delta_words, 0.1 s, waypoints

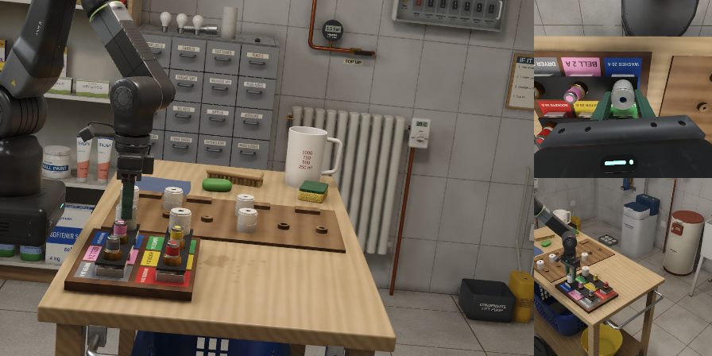R -222 513 1680, 0 100 0, -12 0 99, 41. Base. Camera 1447, 3 24 97, 99 -10 0

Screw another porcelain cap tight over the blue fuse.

R right 0 cw 14 close 11 B500500500
